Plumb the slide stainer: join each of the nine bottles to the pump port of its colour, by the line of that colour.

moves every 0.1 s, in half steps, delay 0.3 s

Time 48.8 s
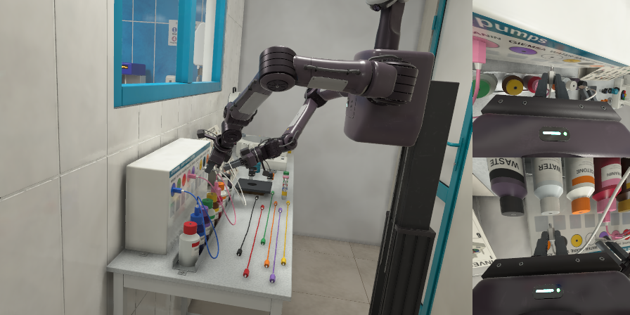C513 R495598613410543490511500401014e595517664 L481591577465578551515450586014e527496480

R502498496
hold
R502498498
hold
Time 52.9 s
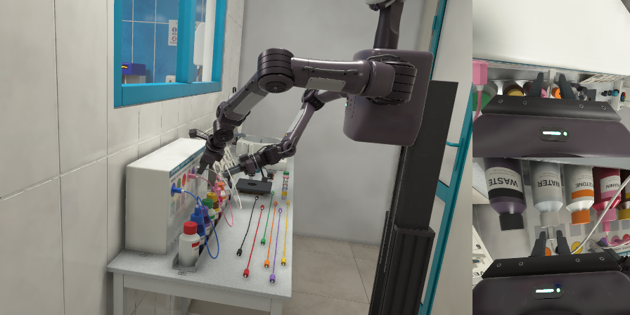C513 R495604613410542488512497401028e592521662 L475591577466578552515450585031e527497482

R536484502 L513474481
R558474505506498496500 L524458469498494498500
R568470504511492489500 L538452462496482496500
R562470503517484485500 L550456461494474494500
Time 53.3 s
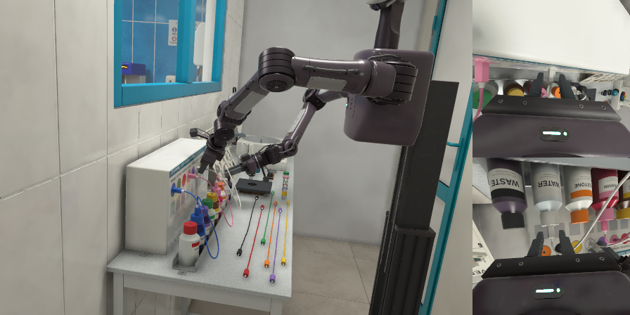C513 R497603613410542488512497401031e593520663 L475589576466578552515450585031e527496481

R548476503521480481500 L560470463492472494500e506468492
R538482504521480477500 L564484468490472495500
R536484504521482477500 L567496472490470493500
R538484504523482477500 L571500474492470492500
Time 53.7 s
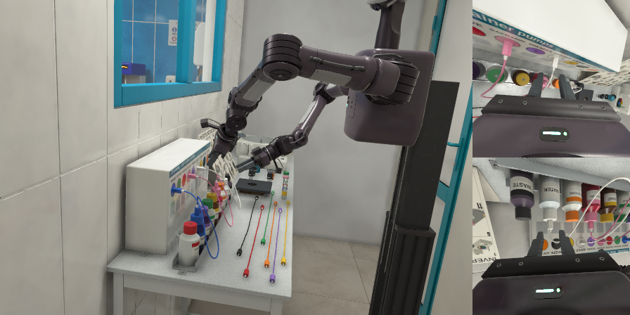C513 R512597615417553485522508403031e608510669 L486579568460582542499454589031e529487473

R542486502523480477500 L573500474492470492500
R542490502523480479492 L572502468490470493492
R542492504523480479500 L568508462490472495500e498496534
R542496506521482477500 L562514458490472495500e498500532
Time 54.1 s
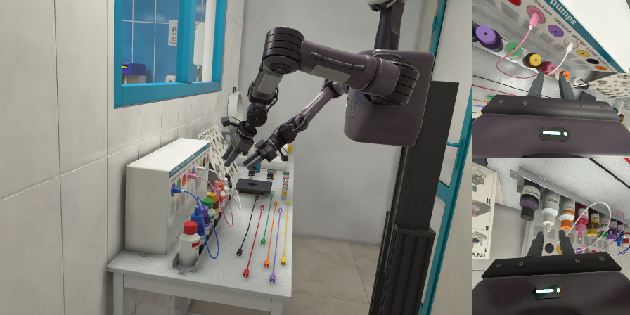C513 R518594616428567485535517408031e616506670 L499579563458586529479460589031e529485475

R542500506521482477500 L555518453492470492500e497506526
R542506506523480477500 L549522445492470492500e499506518
R540510504523480477500 L543526440490470493500e499504518
R540514504523482477500 L535528438490470493500e501494520
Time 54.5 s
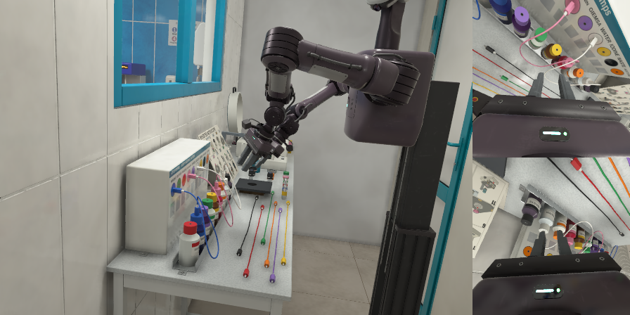C513 R529593618444582488554525419023e621502671 L514581553457590511456468584023e528485482

R536518506523482477500 L526530436492470492500e501496512
R536524506523480477500 L522532435492470494500e500498508
R532524504523480477500 L520534433492470494500e500496508
R530528504523482477500 L518534433492472492500e500506502
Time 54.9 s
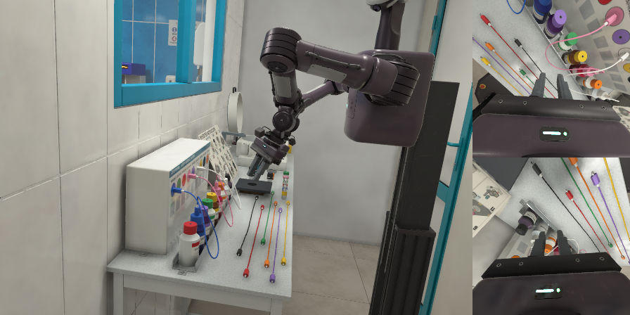C513 R536595619458591494568527431023e617502671 L521587542461592497438476575023e529485484

R528530506523482479500 L518534435492472492500
R528532506521482479500 L518536435490470493500
R526532505521480477500 L518538435490470495500
R524534505523480477500 L519542441492472494500
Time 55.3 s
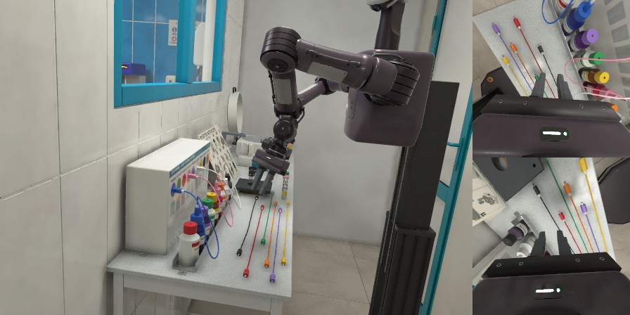C513 R543602621475597505581524447023e606503669 L525594528467593483422483561023e529484485

R522534505523482479500 L519548445492472492500
R520534503523482479500 L519552449492470492500
R520536503523480477500 L521556453492470494500
R518538505523480477500 L522562459492472494500e500546508
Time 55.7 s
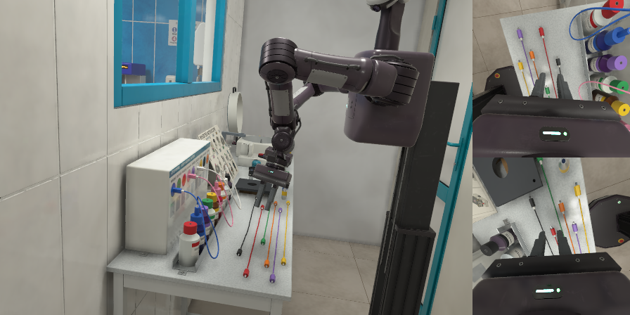C513 R549610622491597521592516465023e588506664 L530605513479593469409492540023e527494482

R518540505523482479500e429524444 L520566467492474494500
R518544505517486483500e439516447 L517562475494480496500e504554504
R518548505509490489500e462518462 L515552483e506550496
R516538503504496496500e485518481 L511534489500498500500
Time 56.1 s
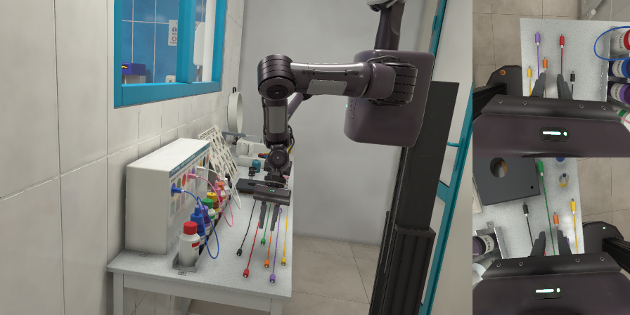C513 R552618624502594535598506479023e577510656 L533617505489591460402498522023e527501482

R510518501
R504502500500500500500 L504500500
hold
hold
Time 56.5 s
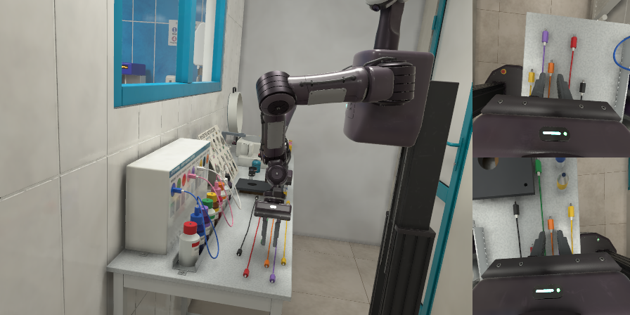C513 R555627625506591541599500485023e568514648 L535627502493591458401500515023e528511482

hold
hold
L502498500
hold
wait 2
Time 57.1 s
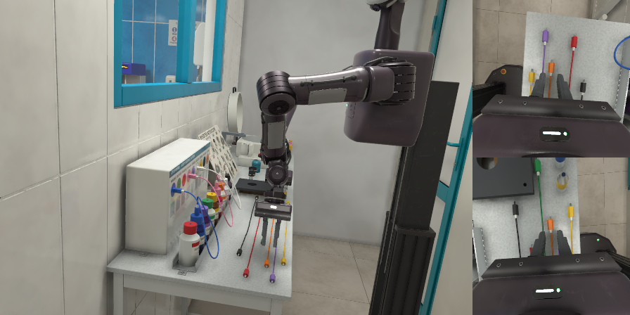C513 R555627625506591541599500485023e568515648 L536627502493591458401500515023e528511482

R500516508 L502516492
R501534516 L499534484
R503542520502502500500 L499540478
R503540518 L499540478e507532488
R505532514 L499534482e509532483
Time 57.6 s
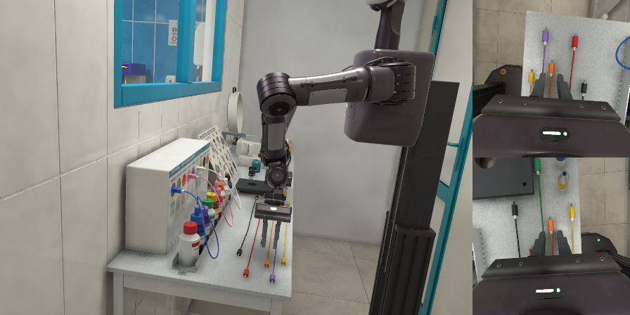C513 R555629626507591541599500485023e568515648 L536629501493591458401500515023e528512482

R505522510e510514503 L499524486e507526486
R502512506e512514505 L500514492e505518488
R502506504e510512505 L502506496e505514490
R502506502500500500477 L502504498500500500477e504510494
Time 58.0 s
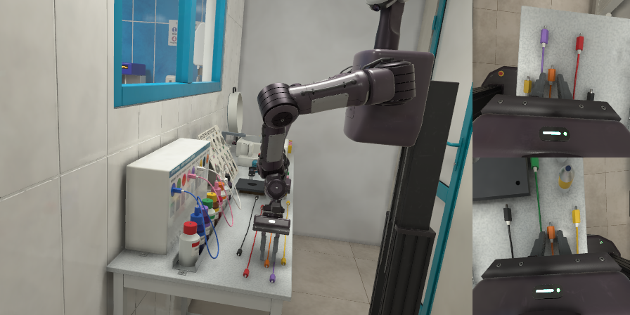C513 R555638630507591542599500484023e569520647 L535637497493591458401500515023e530518480

hold
hold
L502504498
hold
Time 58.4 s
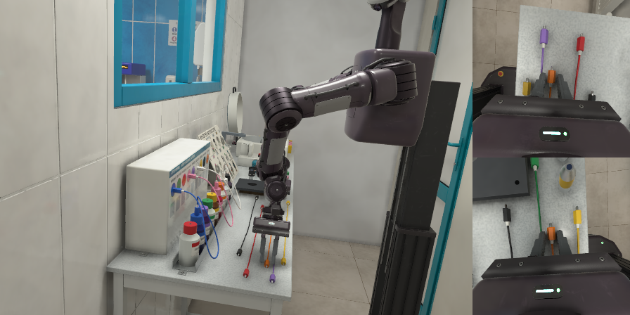C513 R555638630506591542599501485023e571522649 L535638497494591458401500515023e531521477

R506506502
hold
hold
R508482498 L500476502
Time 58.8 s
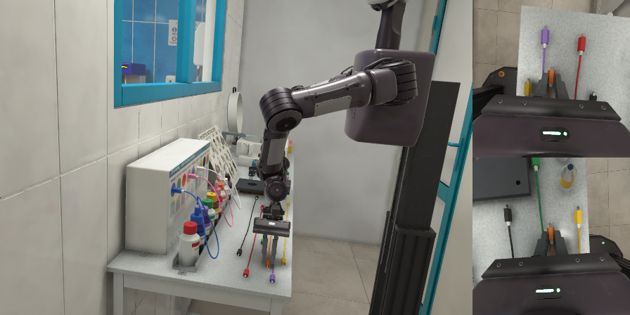C513 R555638630506591542599501485014e571522649 L535638497494591458401501515014e531521477

R506458492498498498500 L496446506504498504500
R489440485498486502500 L483424515514492505500
R477432477498474504500 L469416522525488509500
R468434474498470504500 L464418532531486510500
R465440476498468506500 L464424544533484510500e509442441
